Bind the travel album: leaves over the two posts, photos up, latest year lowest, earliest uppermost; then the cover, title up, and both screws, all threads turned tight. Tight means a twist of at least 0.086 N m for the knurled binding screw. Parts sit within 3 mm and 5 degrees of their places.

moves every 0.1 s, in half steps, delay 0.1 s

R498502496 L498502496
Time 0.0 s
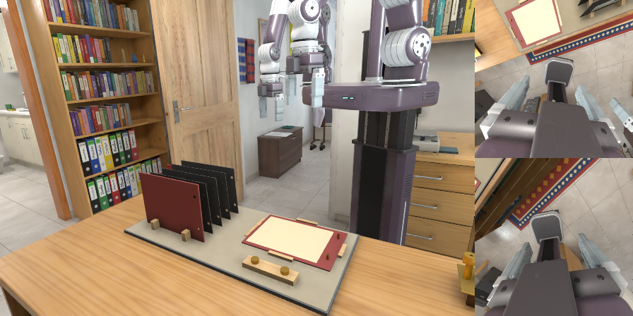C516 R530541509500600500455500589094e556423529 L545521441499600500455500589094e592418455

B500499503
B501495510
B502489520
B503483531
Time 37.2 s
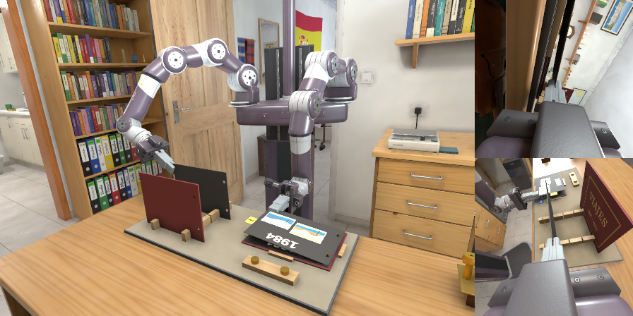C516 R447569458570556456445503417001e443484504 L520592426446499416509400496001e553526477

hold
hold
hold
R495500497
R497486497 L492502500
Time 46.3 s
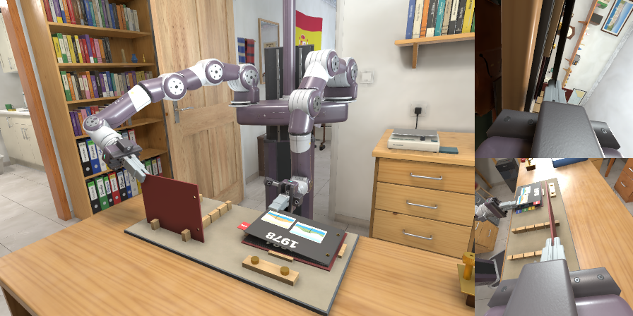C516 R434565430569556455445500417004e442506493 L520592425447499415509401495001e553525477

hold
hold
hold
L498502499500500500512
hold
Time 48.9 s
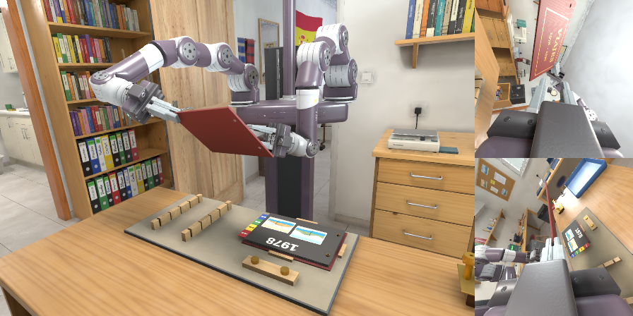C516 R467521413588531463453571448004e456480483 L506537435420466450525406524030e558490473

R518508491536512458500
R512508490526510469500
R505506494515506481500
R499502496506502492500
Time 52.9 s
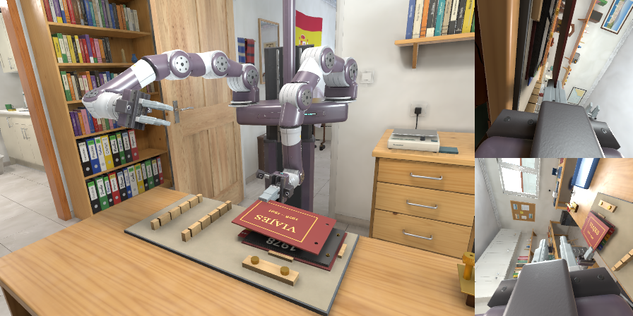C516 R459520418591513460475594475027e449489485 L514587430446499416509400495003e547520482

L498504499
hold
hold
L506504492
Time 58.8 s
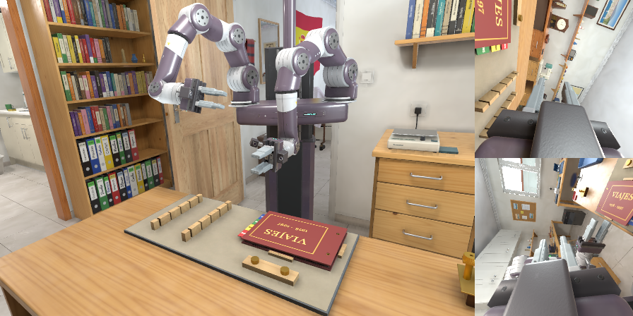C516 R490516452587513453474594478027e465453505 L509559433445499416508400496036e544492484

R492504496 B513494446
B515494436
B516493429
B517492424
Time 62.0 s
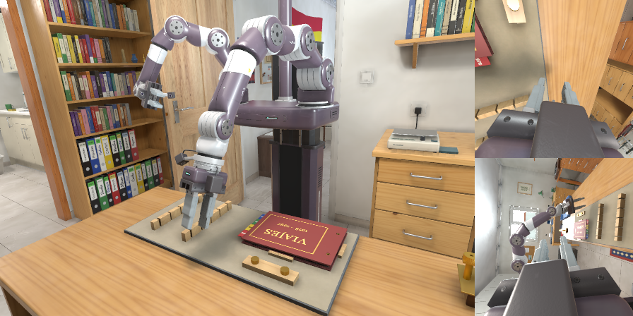C516 R435516486550513414467594494027e442453542 L476580386477594474431466436036e518478435

L633544460538480472500
L593542476527486481500
L549534487515492489500
L514522493
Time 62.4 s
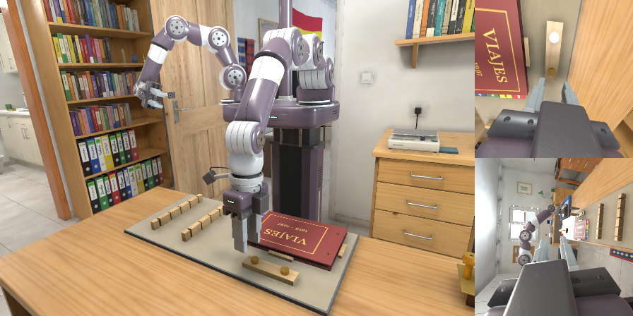C516 R435516486550513414467594494027e442453542 L503587378498600498437497422036e528488423

L500514497
hold
L497506495
hold
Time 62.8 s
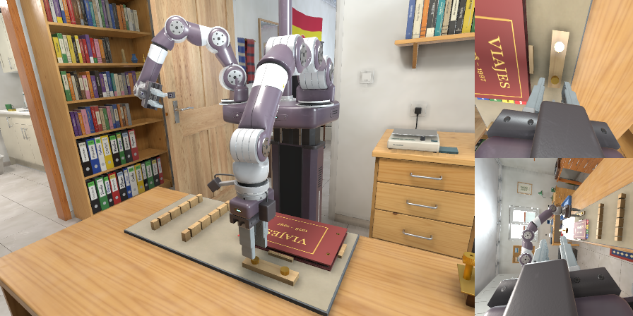C516 R435516486550513414467594494027e442453542 L505590377500600500438500421036e528491422

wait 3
L497506495
L497506492
hold
hold
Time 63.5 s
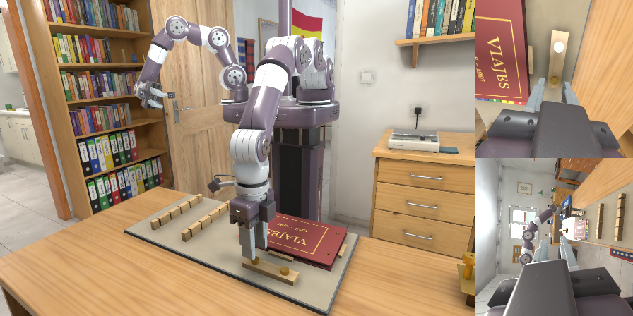C516 R435516486550513414467594494027e442453542 L505590377500600500438500421036e528491422

hold
L497514495
L497524495
L498532493
L497532492
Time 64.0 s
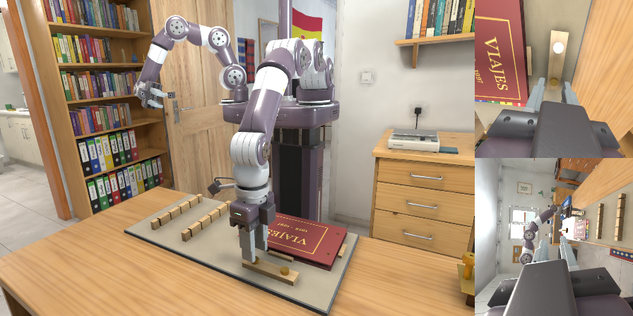C516 R435516486550513414467594494027e442453542 L505592377500600500438500421036e528493422

L497526492
L495514493500500500464
hold
hold
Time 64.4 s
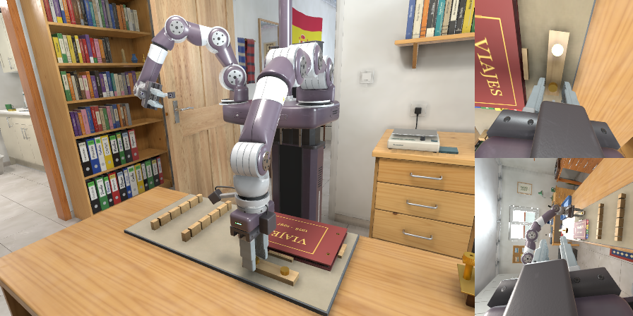C516 R435516486550513414467594494027e442453542 L505596376500600500438500421025e528498422

hold
R497504497 L497502495500498500500
L498490493500492500500
L502478494500482500500
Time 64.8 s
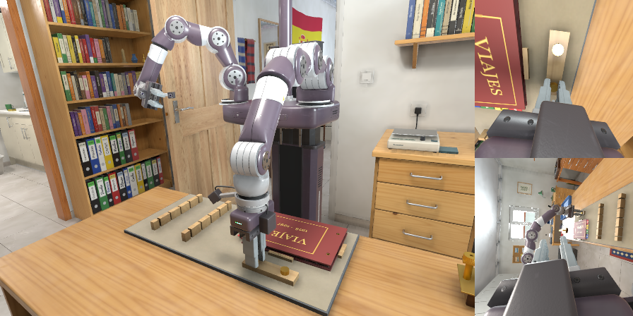C516 R435516486550513414467594494027e442453542 L505596377500600500439500421016e528497422

L520470496501454498500
L543472500501426498500
L571482501501402498500
L591492503500390497500
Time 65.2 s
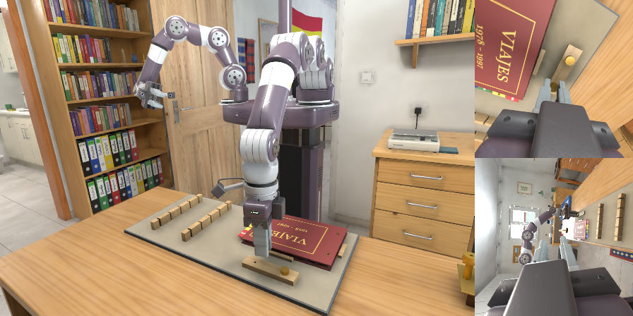C516 R435516486550513415467594494027e442453542 L511589377500600500475500403016e531490422

L598498504500386497500
L597500505500386497500
L595502504501386498500
L590502504501392498500
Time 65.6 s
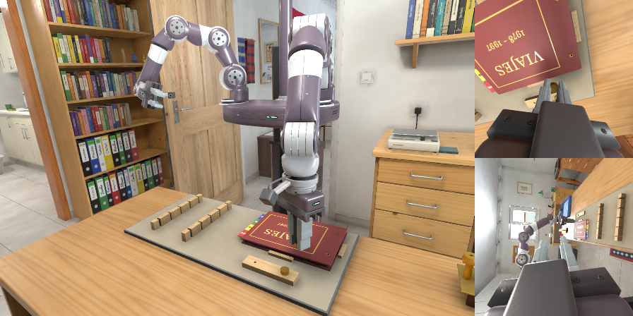C516 R435516486550513415467594494027e442453542 L532588378500600500554500416016e542481420

L570504503500416497500
L545506500500446497500
L521508497500472497500
L504508495
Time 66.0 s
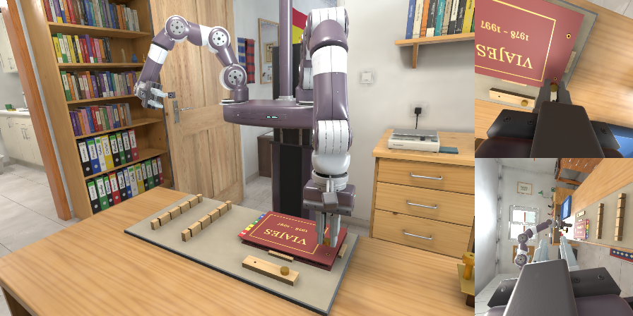C516 R435516486550513414467594494027e442453542 L545589379500600500589500455016e551478419

hold
hold
hold
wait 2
L498510499
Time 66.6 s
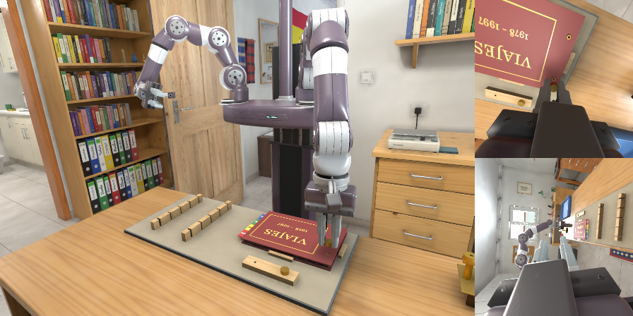C516 R435516486550513414467594494027e442453542 L546589379501600500590499457016e551479419

L498518499
L498524499
L500522497
L498518496
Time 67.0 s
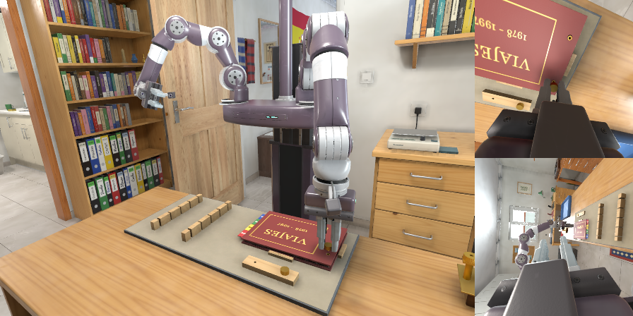C516 R435516486550513414467594494027e442453542 L546592380501600500590499457016e551481418

L498512496
L497510497
hold
hold
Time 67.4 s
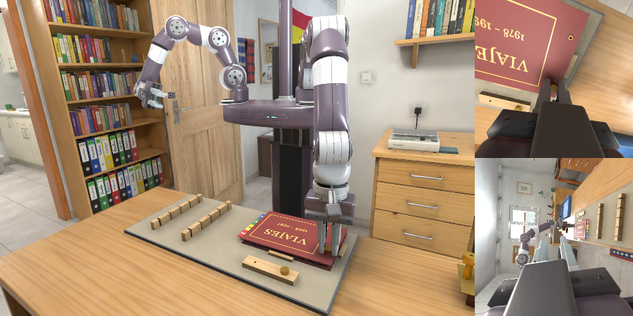C516 R435516486550513414467594494027e442453542 L546594380501600500590499457016e551483418

hold
L500504497
L500506497
L497508497502526501500
L497508497502570501500
L498506496502602501500
L498506499502612501500
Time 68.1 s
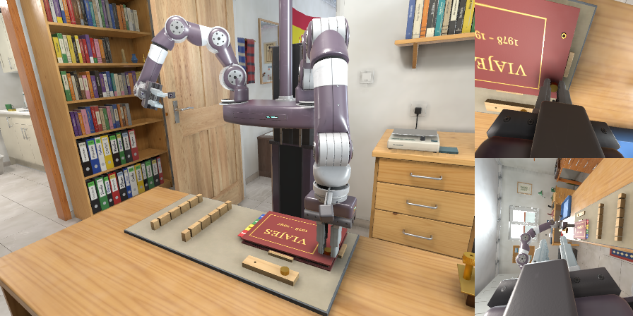C516 R435516486550513414467594494027e442453542 L546595379500600500578500438016e551484418

L498506499502614501500
L498506499502614501500
L497506500502616501500
L497506500502616501500
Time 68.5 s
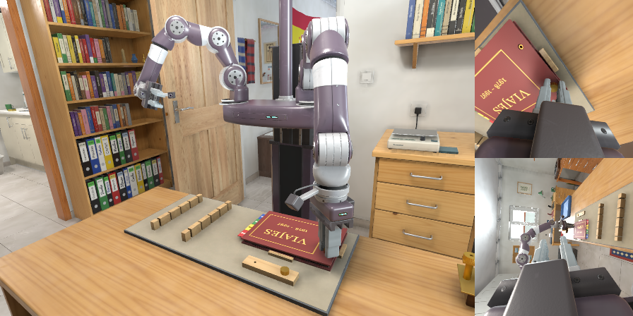C516 R435516486550513414467594494027e442453542 L546595379501600500508499400016e551484418

L497508500503616503500
L497508500504614501500
L499508502503614500500
L497506503503614500500
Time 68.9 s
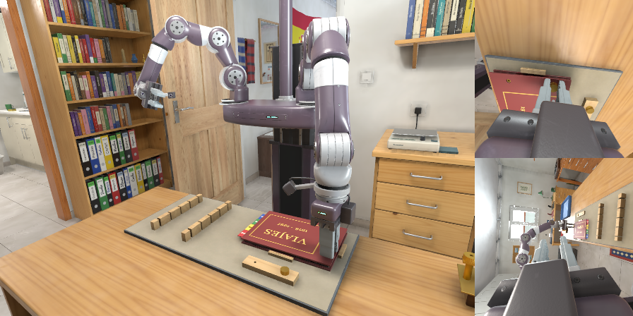C516 R435516486550513414467594494027e442453542 L546595379500600499432499427016e551484418

L497508503503616500500
L497508503503616500500
L499508502503614500500
L500508503503614500500
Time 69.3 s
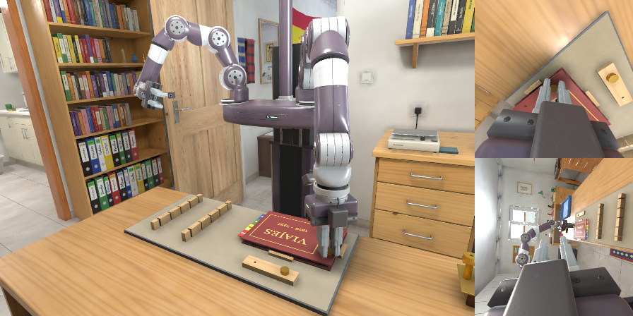C516 R435516486550513414467594494027e442453542 L546595379500600499400500501016e551484418

L500508503503616500500
L500506503503616500500
L502508501503616500500
L502508501503614500500
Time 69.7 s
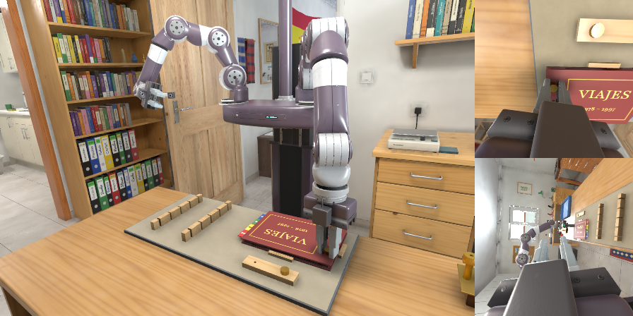C516 R435516486550513414467594494027e442453542 L545595379500600499434500575016e551484418

L502508501503614500500
L502506501503616500500
L503506500503616500500
L501506498503616500500
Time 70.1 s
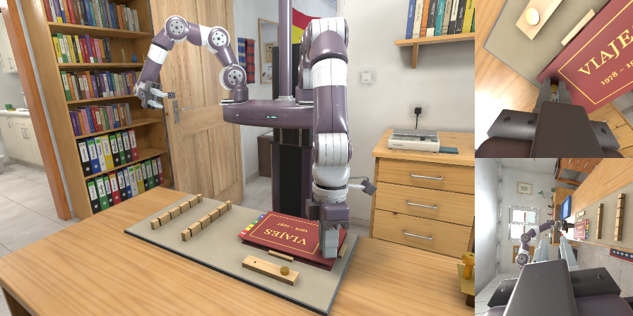C516 R435516486550513414467594494027e442453542 L545595379500600499510501599016e551484418

L501508498503614500500
L501508498503614500500
L500506497503614500500
L500506497503616500500
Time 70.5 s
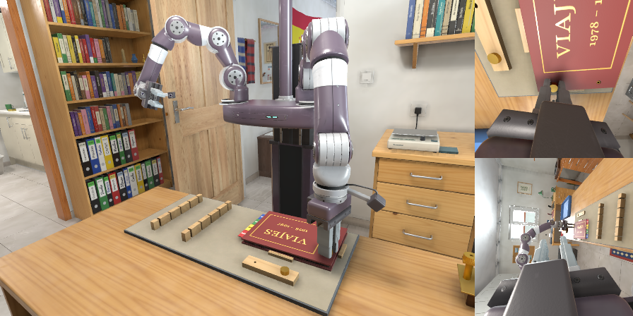C516 R435516486550513414467594494027e442453542 L546595379500600500580500560016e551484418

L500508497501592498500
L500508497500546500500
hold
hold
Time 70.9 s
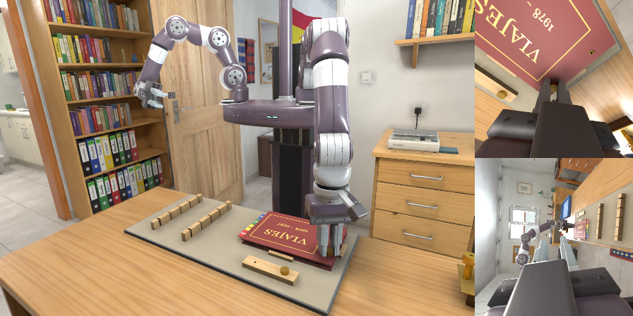C516 R435516486550513415467594494027e442453542 L546595380500600500600500502016e551484418

hold
L498504496501450498510
L498502496500400497509
L497502495498378499500
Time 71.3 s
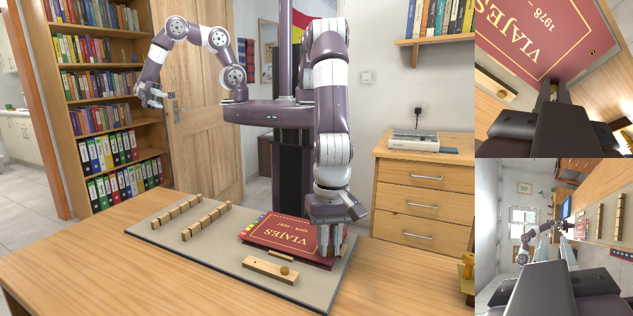C516 R435516486550513414467594494027e442453542 L546595380500600500599500513025e551484418

L497502497498376499500
L497504497501376498500
L497504497501376498500
L498504496498378499500
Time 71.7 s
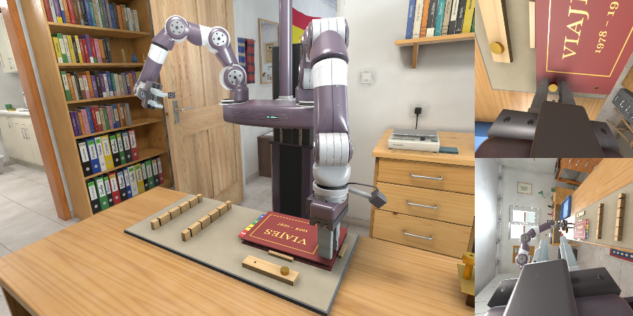C516 R435516486550513414467594494027e442453542 L546595379500600500552500585026e551484418

L500504497498378499500
L500504497501376498500
L498502496501376498500
L498502496498376499500
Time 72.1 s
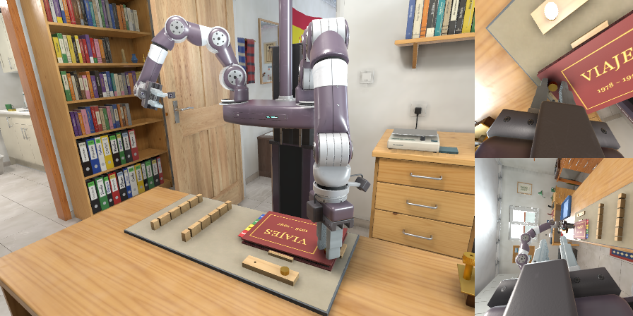C516 R435516486550513414467594494027e442453542 L546595380500600500466500594026e551484418

L497504497498376499500
L497504497500376500500
L497504497501378498500
L498504496501378498500
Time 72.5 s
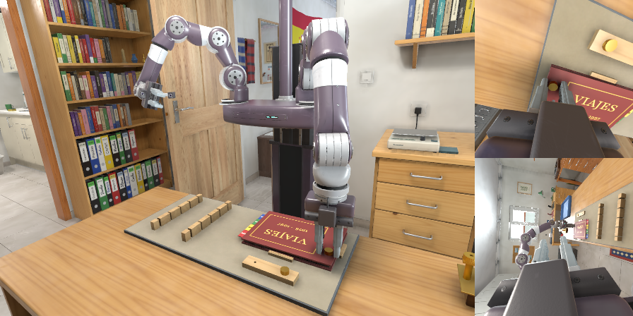C516 R435516486550513414467594494027e442453542 L546595379500600500405500533026e551484418

L498504496498376499500
L498502496498376499500
L497502497498376499500
L497502497500376500500
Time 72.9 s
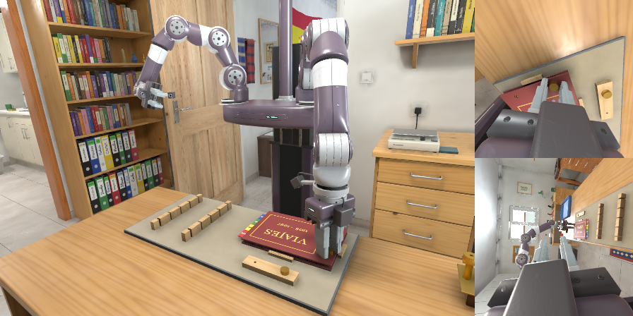C516 R435516486550513414467594494027e442453542 L546595379500600500415500447026e551484418

L498504496500378500500
L498504496501378498500
L498504496500376497500
L497504497498376499500
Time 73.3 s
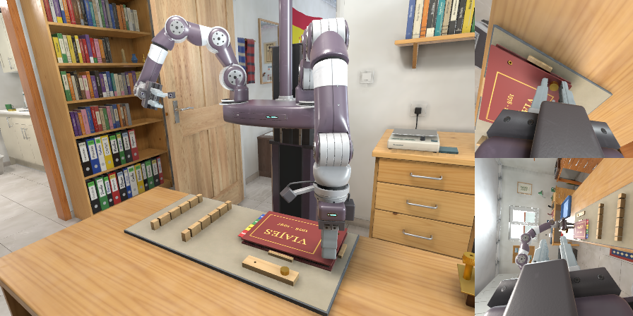C516 R435516486550513414467594494027e442453542 L546595379500600500487501401026e551484418

L498504499498378499500
L500504497498376499500
L498504496501384498488
L497504497500428500500
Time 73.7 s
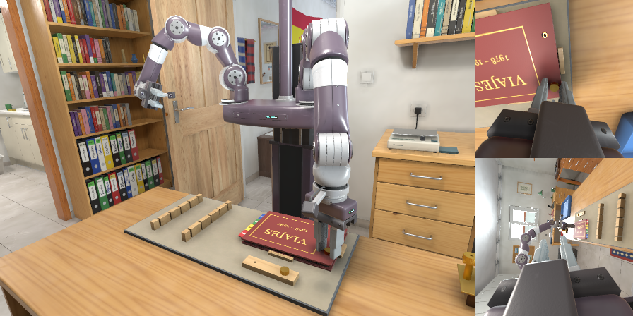C516 R435516486550513414467594494027e442453542 L546595379500600500570500428026e551484418

L497504497500484500500
L498504499500548500500
L498504499500596500500
L498504499502620501500
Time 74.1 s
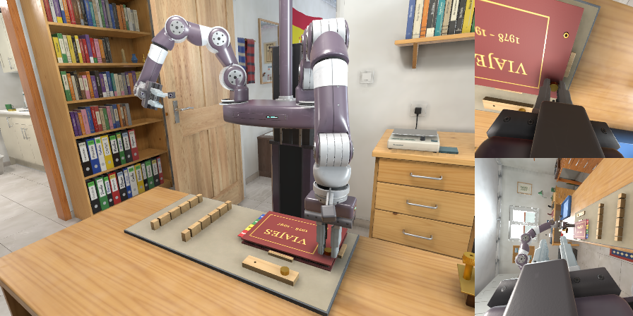C516 R435516486550513414467594494027e442453542 L546595379500600500581500442017e551484418

L498504499502624501500
L498504499502624501500
L498504499502622501500
L498504499502622501500
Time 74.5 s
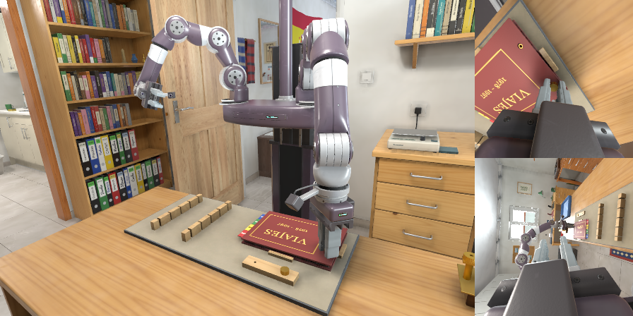C516 R435516486550513414467594494027e442453542 L546595379500600500507500400017e551484418

L498504499502622501500
L497504500502624501500
L497504500502624501500
L497504500502624501500
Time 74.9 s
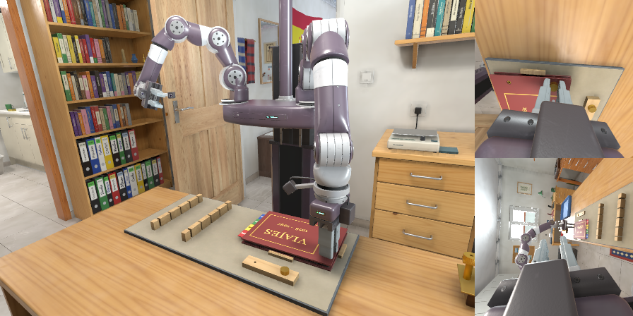C516 R435516486550513414467594494027e442453542 L546595379500600500427500431017e551484418

L497504500502622501500
L497504500500622500500
L498504499500622500500
L498504499503624500500
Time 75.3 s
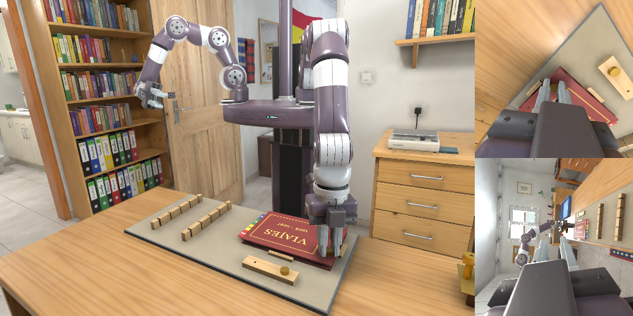C516 R435516486550513414467594494027e442453542 L546595379500600499401500513017e551484419

L498502499503624500500
L498502499502622501500
L498502499502622501500
L498502499500622500500
